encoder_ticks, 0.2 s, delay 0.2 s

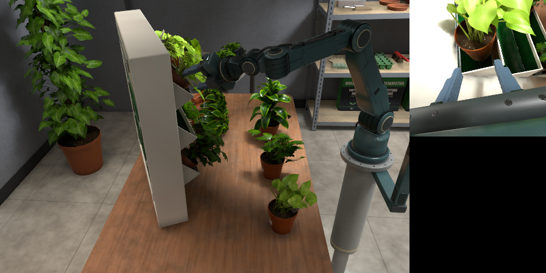R joints -35 27 74 62 19 70, 590 129 497, 79 -47 -40, -56 -28 -78, 56. Camera 428 1042 878, 13 -84 -53, -99 -12 -5
1645,2358,2894,2754,2260,2839,56

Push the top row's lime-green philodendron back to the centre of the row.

1655,2360,2895,2742,2256,2841,56
